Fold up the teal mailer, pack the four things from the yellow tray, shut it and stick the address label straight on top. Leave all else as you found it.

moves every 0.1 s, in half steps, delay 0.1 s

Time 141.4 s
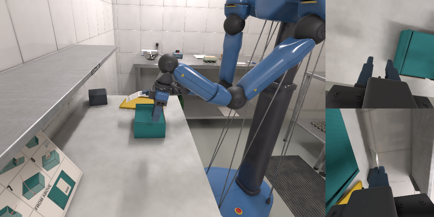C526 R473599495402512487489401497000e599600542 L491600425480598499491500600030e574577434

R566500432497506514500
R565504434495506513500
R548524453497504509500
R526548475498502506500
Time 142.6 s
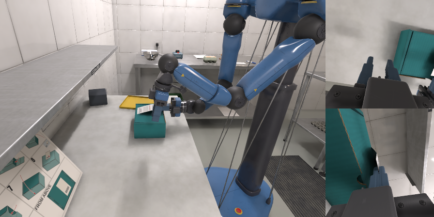C526 R490611478400500492500400500000e599600543 L491600426480598499491500600030e574577434

L460512590
L461510588
L462510586499500502500
L462512584
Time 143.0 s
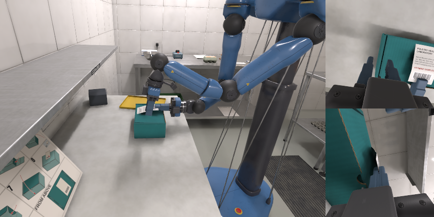C526 R490611478400500492500400500000e599600543 L482602446481598498491500600030e569572442

L462510584
L462510584
L462512586
L466516581
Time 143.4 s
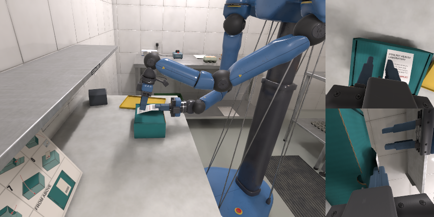C526 R490611478400500492500400500000e599600543 L474605464480598498491500600030e563564451

L475530559
L486544533
L494544513
L497534501
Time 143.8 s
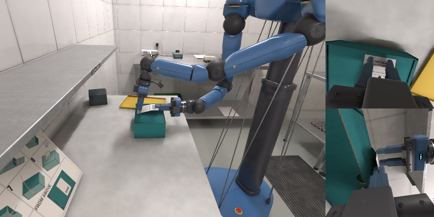C526 R490611478400500492500400500000e599600543 L469613476480598498491500600030e558555458

L501518498
hold
hold
R502498501500500500514
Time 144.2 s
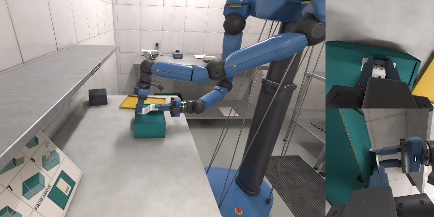C526 R490611478400500492500400500000e599600543 L469615476480598498491500600030e558554458

hold
hold
hold
R500500500
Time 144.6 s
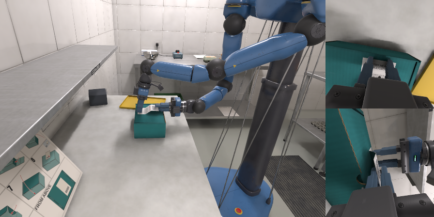C526 R490611478400500492500400500015e599600543 L469615476480598498491500600030e558554458

hold
R500500500
R510498501
R524494504
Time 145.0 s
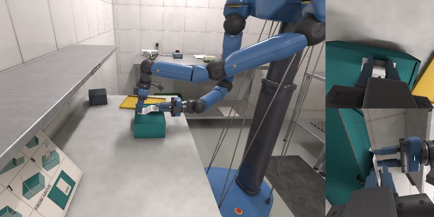C526 R490611478400500492500400500015e599600544 L469615476480598498491500600030e558554458

R556490515
R578486531500500500540
R563472558500500500540
R538458581500500500540
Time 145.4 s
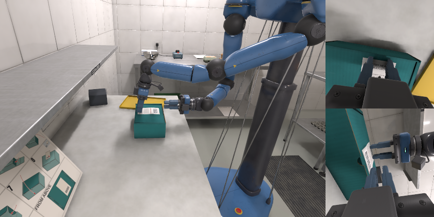C526 R503608483400501492499400500015e605599552 L469615476480598498491500600030e558554458

R527452592499500502540
R523454586499500502540
R514472551500500500540
R503492516500502500540
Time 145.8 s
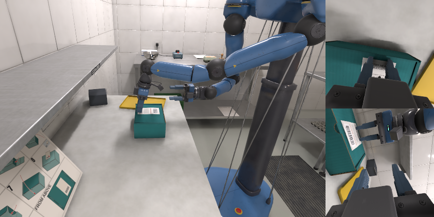C526 R510598502400500491500400500057e618594567 L469615476480598498491500600030e558554458

hold
hold
R498500499
hold
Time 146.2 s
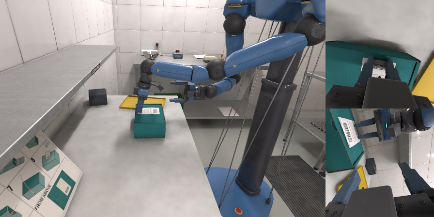C526 R510597502400500492500400500094e620593568 L469615476480598498491500600030e558554458

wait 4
R496502501
hold
hold
hold
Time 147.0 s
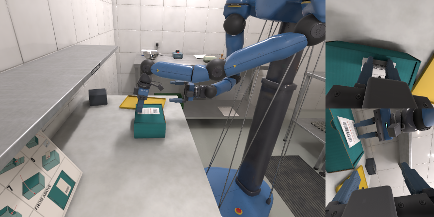C526 R509597502400500492500400500094e620593567 L469615476480598498491500600030e558554458

L515492499
L532480500
R500500500 L542490502
L544508502
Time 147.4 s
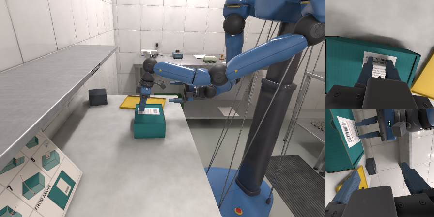C526 R509598502400500492500400500094e620593567 L473613476480598498491500600030e561560458

L529518502
L508520501
hold
hold
